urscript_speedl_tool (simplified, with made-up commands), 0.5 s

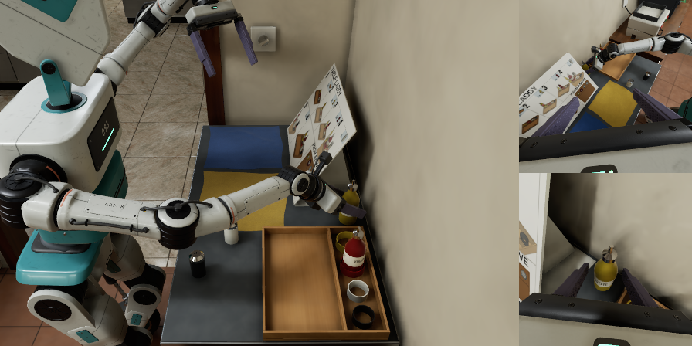R 247 825 904, 67 64 38, 50 0 -87, 80. L -76 498 1097, 38 76 -52, -77 -5 -63, 128. Base. Camera 885, 0 62 79, 100 1 0

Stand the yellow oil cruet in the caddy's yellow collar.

right: speedl(in_tool([0.000, 0.001, 0.006, 0.00, 0.00, 0.00]), a=5)
right: rq_move(175)
left: speedl(in_tool([0.000, 0.000, 0.000, 0.00, 0.00, 0.00]), a=5)
left: rq_move(0)
set_base([0.000, 0.000, 0.000])
